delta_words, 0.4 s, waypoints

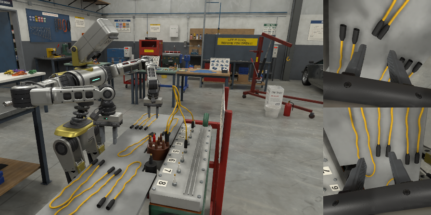R -215 414 891, 0 100 0, -99 0 17, 41. L -45 472 1394, 2 100 8, -98 0 18, 39. Base. Camera 610, 0 28 96, 100 -2 0

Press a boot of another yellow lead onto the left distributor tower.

R right 0 L left 11 down 8 near 2 tipaway 12 cw 12 tipright 3 open 13 B500500500
